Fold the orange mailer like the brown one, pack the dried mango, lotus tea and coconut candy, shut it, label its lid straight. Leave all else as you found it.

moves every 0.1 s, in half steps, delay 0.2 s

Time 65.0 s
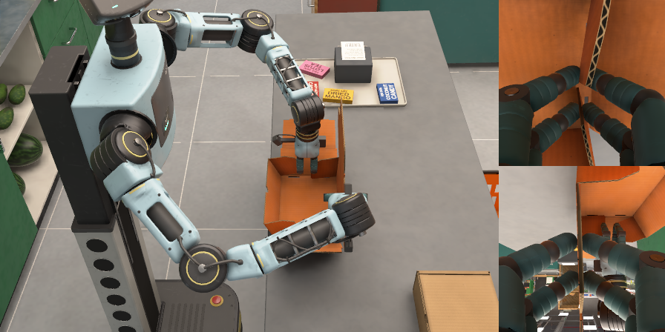C544 R541758483504567574400500505001t519489628i519507627m481506627r481491627e466735425 L525792549501600510507490599000t518506630i519492630m481493630r481506631e492718611

Rr500505498 L501548484494500501500
hold
hold
hold
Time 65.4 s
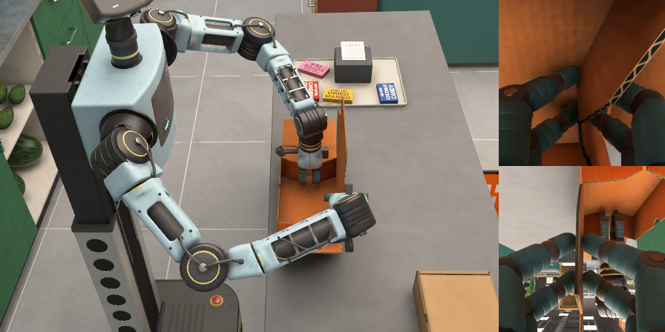C544 R541758484504567574400500505001t519489628i519506627m481506627r481491627e466735425 L526799546501600506507494600000t518506630i519492630m481494629r481509631e492722607

hold
Ri500499500m500498499r500504499 L496520499497500496500
Rt500497501i500504502m500503502r500499501 L496520499498500490500
Rt500494503i500510504m500509504r500493503 L494518499497500484500
Rt500494503i500511504m500511504r500491504 L494518499499502482500
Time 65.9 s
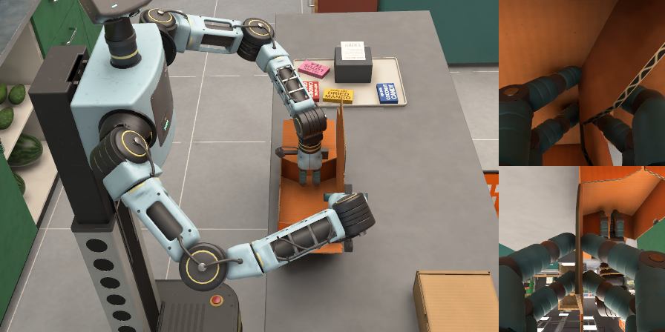C544 R541758484504567574400500505001t519489628i519506627m481507627r481491627e466735425 L526799546502600506507494600000t518507630i519493630m481495628r481510631e492722607

Ri500509503m500510503r500492503 L494516499498502480500
R501494494m500505501 L494516499498500480500
R498470468t500499500i500502500 L496518499499500484500
R494444438500502502500 L496518499
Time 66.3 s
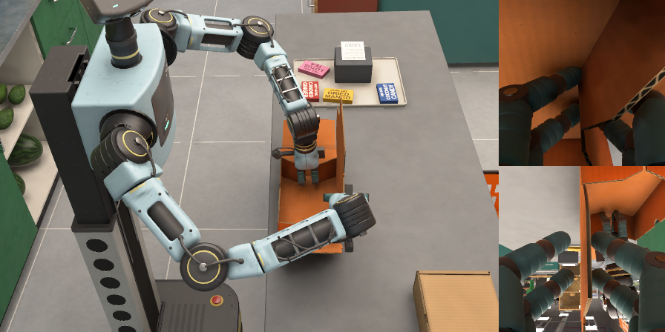C544 R541759484504567574400500505017t519483631i519516631m481516631r481484631e466735425 L526799545511599505506494600000t518507630i519493629m481496629r481511632e491722610

R482436418501514514500
R465444415503530528500
R450472430505546546500
R439496447505558558500
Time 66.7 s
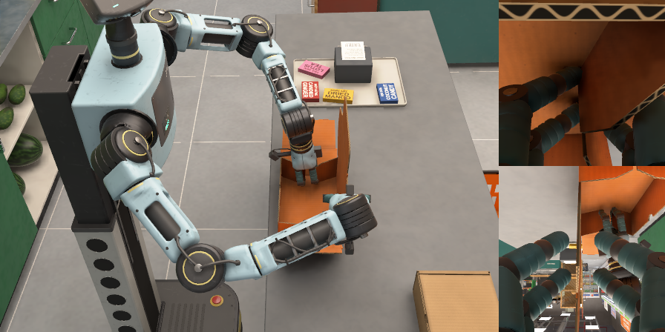C544 R541753478504567574400500506020t519482631i519518631m481518631r481482631e465732421 L526799545516599504506495600000t518507630i519493629m481496629r481511632e491722611

R439518457505564566500e429480449
R443534460505568570500
R453548456507568570500
R458556453507568570500
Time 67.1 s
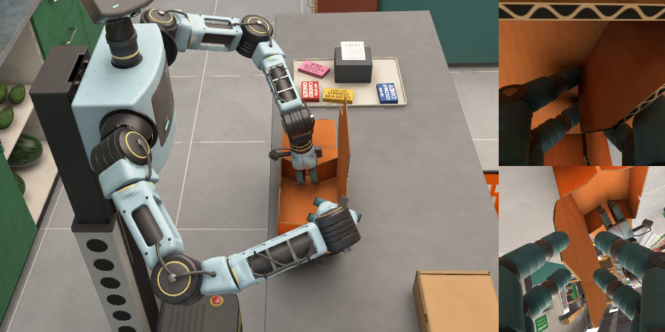C544 R531749466508567574411470536020t519482631i519518631m481518631r481482631e454729412 L526799545516599505506494600000t518507630i519493629m481496629r481511632e491722611

R464560452505568568500
R464562452505568568500
R464562452505568568500
R467560453505564566500
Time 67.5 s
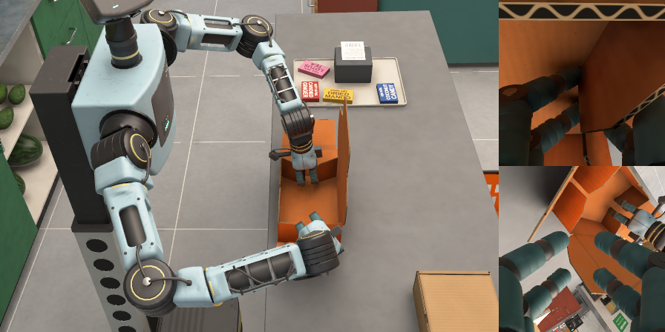C544 R524757458510567573450440562020t519482631i519518631m481518631r481482631e443725406 L526799545516599505506494600000t518507630i519493629m481496629r481511632e491722611

R477542466503546546500
R488522482501526526500
hold
hold
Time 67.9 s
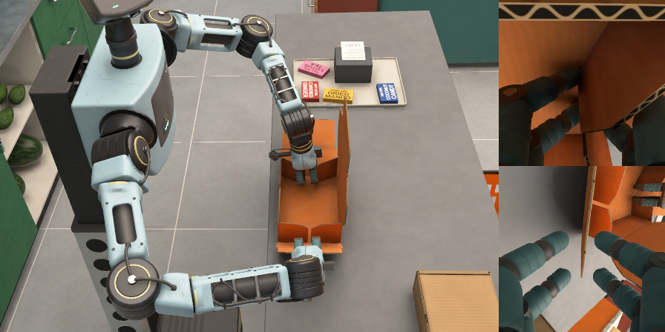C544 R519767450512569571499428570020t519482631i519518631m481518631r481482631e437721403 L526799545516599505506494600000t518507630i519493629m481496629r481511632e491722611

hold
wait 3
R500502502
hold
hold
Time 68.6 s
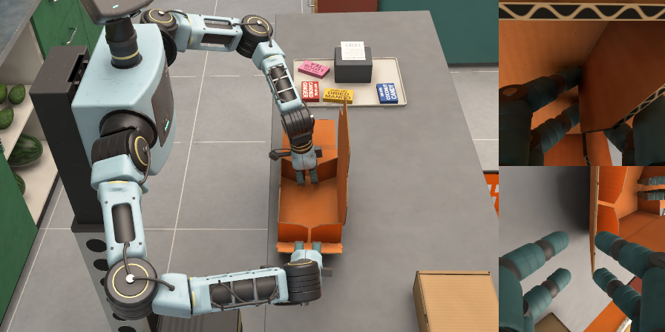C544 R518768450512569571505428569020t519482631i519518631m481518631r481482631e436721403 L526799545516599505506494600000t518507630i519493629m481496629r481511632e491722611

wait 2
Rt500493502i500507502m500507502r500493502
Rt500478504i500522504m500522504r500477504
Rt500463502i500538502m500538502r500462502
Rt500462498i500540499m500541498r500459498
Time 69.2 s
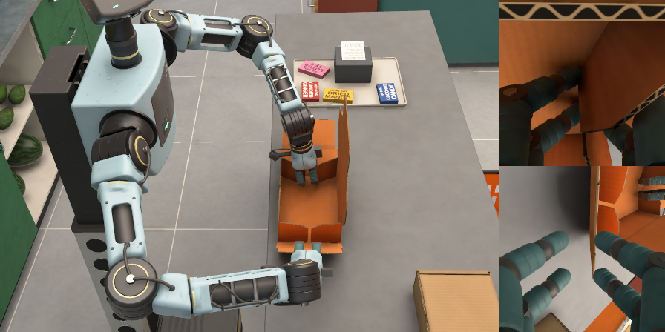C544 R518768450512569571505428569022t519481631i519519631m481519631r481481632e436721403 L526799545516599505506494600000t518507630i519493629m481496629r481511632e491722611

Rt500472496i500530496m500530496
Rt500486497r500484496
Ri500507498
hold
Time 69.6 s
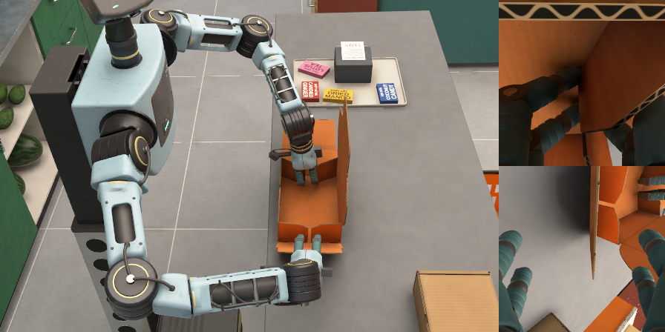C544 R518768450512569571505428569103t519439633i519559633m481559633r481441633e436721403 L526799545516599505506494600000t518507630i519493629m481496629r481511632e491722611

R500502500502500500500t500506500i500494500m500495500r500505500 Lt501487495i500517492m500515492r500475487
R498510500508500498500t500512500i500488500m500488500r500512500 Lt501479488i500528482m500526482r500464476
R498520500516500499500m500488500 Lt501474484i500534475m500532475r500458468
R496530501522500498500t500510499i500489499m500489499r500510499 Li500535475
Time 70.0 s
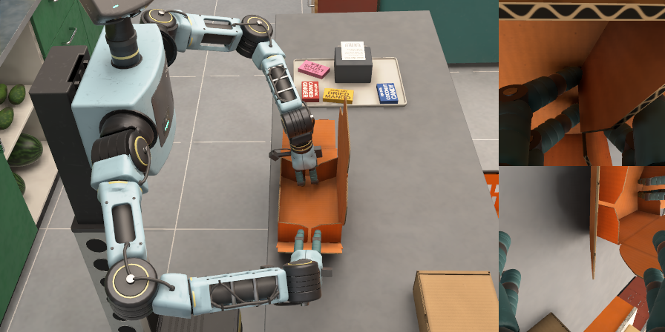C544 R518768450512569571505428569112t519435631i519564631m481565631r481435631e436721403 L526799545516599505506494600000t518507630i519493629m481496629r481511632e491722611

R496536499522500498500t500511500i500489500m500489500r500510500
R496540501520500498500t500511496i500489496m500489496r500511497
R498542500514500499500t500512489i500488489m500488489r500512491e506526511
R498542502510500500500t500516483i500485485m500485485r500514486
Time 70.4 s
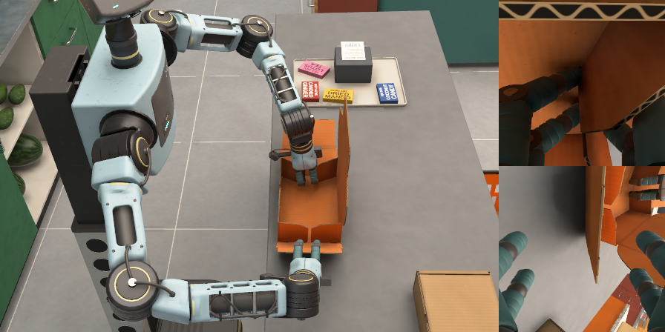C544 R518772450513561578504421561084t519450631i519550631m481550631r481449631e436724404 L526799545516599505506494600000t518507630i519494629m481497629r481511632e491722611

R501540504506500501500t500511492i500489494m500489494r500512493
R501540504506500499500t500508499i500485497m500485497r500516496
R501540506504500499500t500503496i500495494m500495494r500504494
R501542506t500502494i500499494m500499494
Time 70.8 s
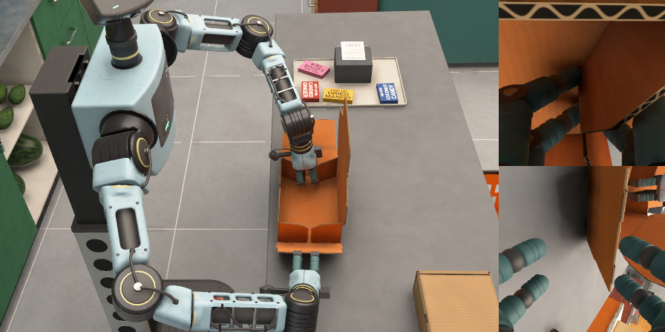C544 R518778450513556582504417556053t518466619i519536621m481536621r481463622e437729406 L526799545516599505506494600000t518507630i519494629m481497629r481511632e491722611

R500540510502500500500i500501494m500501494r500499494
R501534518t500502498i500498498m500498498r500503498
R501524528t500510496i500486494m500486494r500514494
R502500553498500500500t500499500i500500499m500500499r500501498
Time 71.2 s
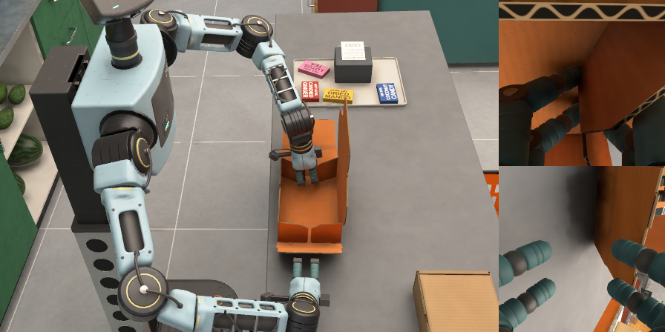C544 R518786451513553584503416553042t519471613i519529615m481529615r481470616e438733409 L526799545516599505506494600000t518507630i519494629m481497629r481511632e491722611

R504474573494500501500t500497500
R505456589492500502500t500495502i500507501m500507501
R506450595492500502500
R506456597488500500500r500498500
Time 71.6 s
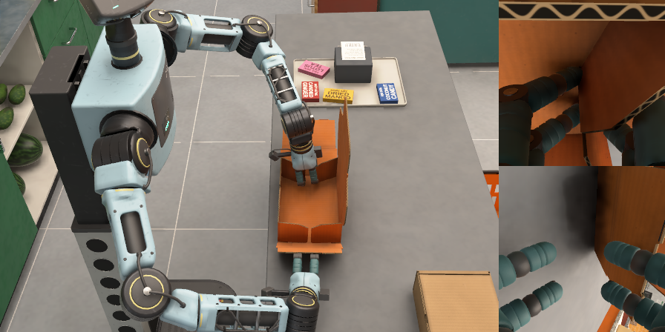C544 R518787458513554583503416554036t519473612i519525613m481525613r481475613e438735410 L526799545516599505506494600000t518507630i519494629m481497629r481511632e491722611

R507464600484500501500e525494503
R506472605480500500500i500501500
R506480605476500501500
R506492593476500501500
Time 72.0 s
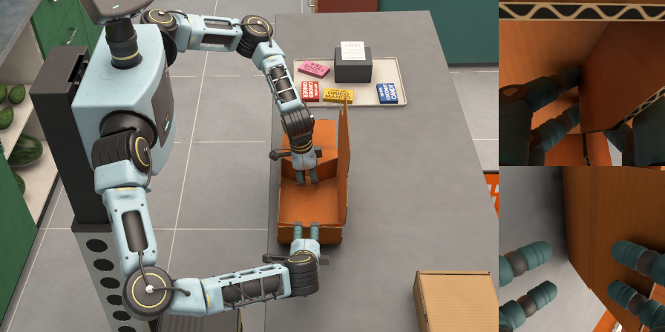C544 R519780474512560579504420560041t519472613i519528613m481528613r481472613e441734410 L526799545516599505506494600000t518507630i519494629m481497629r481511632e491722611

R505504577476502501500
R504520560470500502500 L498514498498500502500
R502530551464500503500 L500510498500500508500
R502534542456500502500 L500504498501502514500
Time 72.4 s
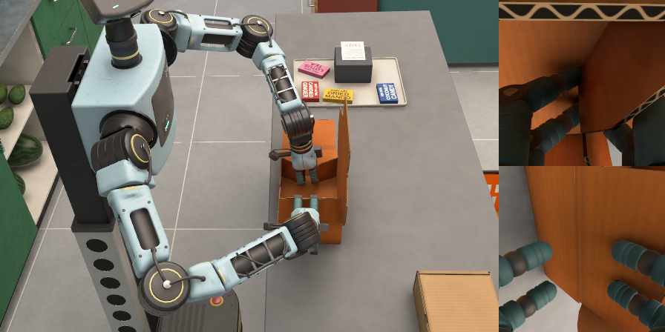C544 R520778489512570570505429570041t519472613i519528613m481529613r481471613e448735413 L526799545516599505506494600000t518507629i519494629m481497629r481511632e491722611

R502536532452500503500 L500500498501502516500
R500534522452500503500i500503502 L500494498499502518500
R501532514452500505500 L500490498499500518500
R499532506453498509500
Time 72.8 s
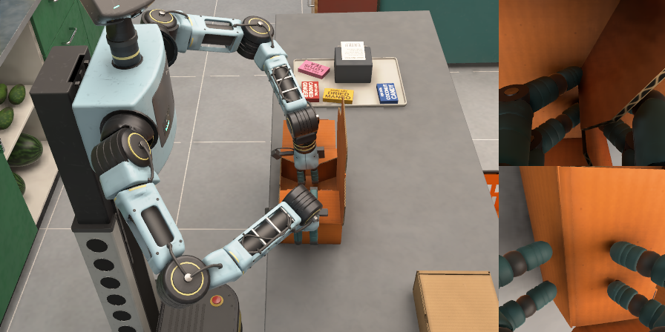C544 R521783496510584553506446584039t519472613i519527612m481529613r481471613e456738419 L526799545509599505506494600000t517507630i519494629m481497629r481510632e491722609

R498532502451498511500i500501501
R496536499454496515500t500503499i500494498m500494498r500506498
R495542497461496518500
R493548497465498517500 Li500535473m500532474r500459469
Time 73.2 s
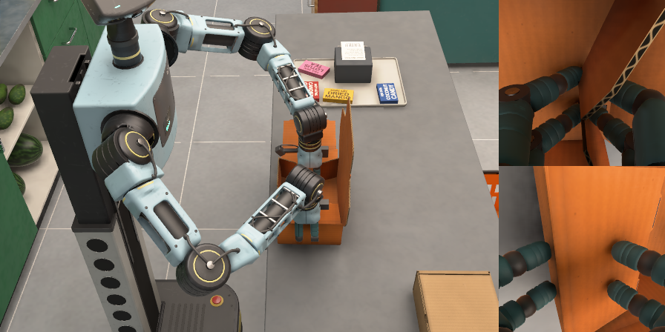C544 R521789498506595529507470595041t519472613i519529613m481529613r481471613e465738426 L526798545501600505506495600000t517507630i519494629m481497629r481510632e492722608

R491552498468498512500m500498500
R489554498469500510500i500499500
R489550498471500510500t500502499m500499500
R491538498i500499500m500498500r500504499
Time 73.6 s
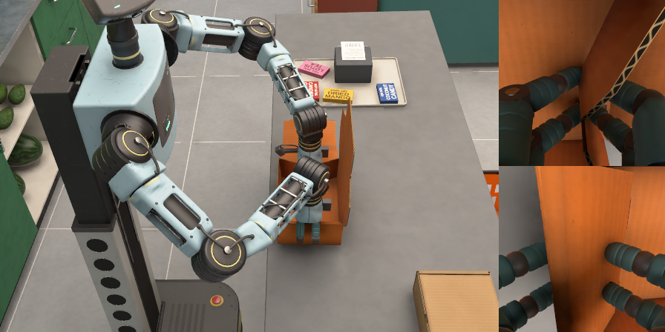C544 R521796497497600508507492599033t519474612i519523611m481524611r481475611e472739435 L526798545501600505507494600000t517507630i519494630m481497629r481510632e492722608

R494522499489498504500t500502499i500498500r500505499
Rt500503497i500498498m500498498r500504497
Rt500502498i500500498m500500499r500502498
R494506501t500500499i500501499m500501499r500501499
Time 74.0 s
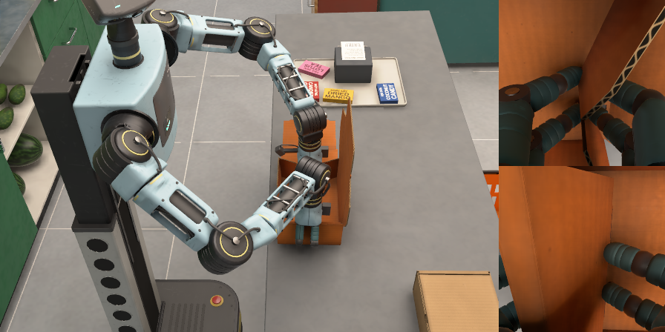C544 R520802496493600496507505600031t519475611i519522611m481523611r481476611e474740440 L526798545501600505507495600000t517507630i519494630m481497629r481510632e492722608

R494504501500500502500i500502500m500502500
Rt500499500i500502501r500500501
Ri500502501m500502501
Rr500499500
